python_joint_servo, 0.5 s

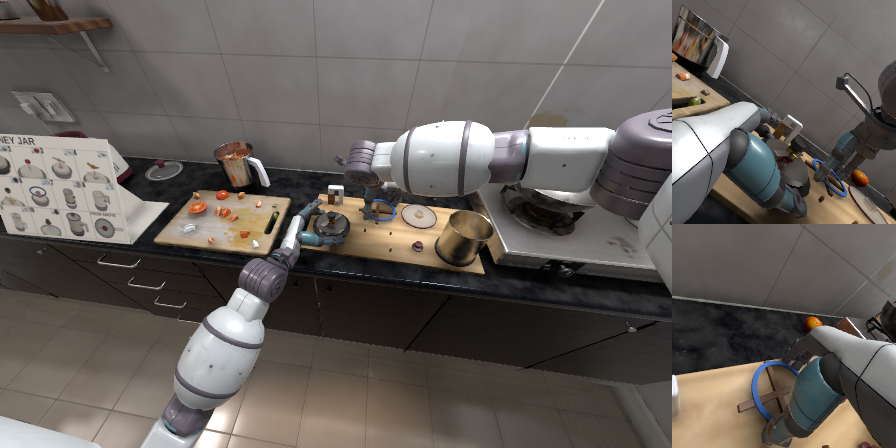R joints 118 22 -109 94 57 -90 122, 788 -36 30, 0 0 -100, 72 -70 0, 99, tips 22 1 154, 34 121 155, 9 119 154. L joints 19 17 -9 125 15 -33 74, 663 110 41, 55 -77 -31, -83 -54 -13, 118, tips 24 -3 155, 38 -152 142, 7 -131 154. Torso joints 441. Base. Head 10 47. Camera 213 14 546, 67 12 -73, 17 -99 0
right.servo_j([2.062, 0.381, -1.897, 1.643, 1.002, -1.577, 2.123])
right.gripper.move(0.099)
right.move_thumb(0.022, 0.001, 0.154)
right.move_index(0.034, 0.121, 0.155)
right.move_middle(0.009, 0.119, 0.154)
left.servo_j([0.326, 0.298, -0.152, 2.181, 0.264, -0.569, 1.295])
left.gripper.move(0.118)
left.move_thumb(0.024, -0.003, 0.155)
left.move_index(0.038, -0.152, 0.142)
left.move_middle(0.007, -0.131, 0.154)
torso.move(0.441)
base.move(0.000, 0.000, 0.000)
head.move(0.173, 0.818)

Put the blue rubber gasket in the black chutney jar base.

right.servo_j([2.108, 0.388, -1.864, 1.669, 1.046, -1.618, 2.106])
right.gripper.move(0.098)
right.move_thumb(0.022, 0.002, 0.154)
right.move_index(0.034, 0.122, 0.155)
right.move_middle(0.009, 0.119, 0.155)
left.servo_j([0.327, 0.299, -0.151, 2.182, 0.266, -0.571, 1.296])
left.gripper.move(0.103)
left.move_thumb(0.021, -0.028, 0.155)
left.move_index(0.037, -0.152, 0.142)
left.move_middle(0.007, -0.107, 0.155)
